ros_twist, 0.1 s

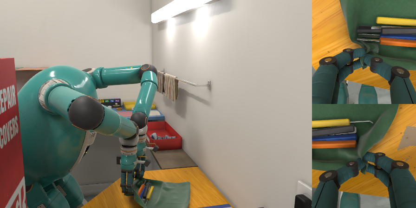R 328 -250 753, -1 1 -100, -15 -99 0, 0, tips 0 -5 143, 12 7 144, -12 7 145. L 354 -104 752, -1 0 -100, -14 -99 0, 0, tips 0 7 143, 12 -7 145, -12 -7 145. Base. Camera 450 -1302 1276, -2 98 -18, 100 2 0

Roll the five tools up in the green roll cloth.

right_twist: {linear: {x: 0.010, y: 0.000, z: 0.020}, angular: {x: 0.00, y: 0.00, z: 0.00}}
right_gripper: {position: 0.000}
right_thumb: {thumb_x: 0.000, thumb_y: 0.000, thumb_z: 0.000}
right_index: {index_x: 0.000, index_y: 0.000, index_z: 0.000}
right_middle: {middle_x: 0.000, middle_y: 0.000, middle_z: 0.000}
left_twist: {linear: {x: 0.019, y: 0.000, z: 0.011}, angular: {x: 0.01, y: 0.07, z: 0.00}}
left_gripper: {position: 0.000}
left_thumb: {thumb_x: 0.000, thumb_y: 0.000, thumb_z: 0.000}
left_index: {index_x: 0.000, index_y: 0.000, index_z: 0.000}
left_middle: {middle_x: 0.000, middle_y: 0.000, middle_z: 0.000}
cmd_vel: {linear: {x: 0.000, y: 0.000}, angular: {z: 0.00}}
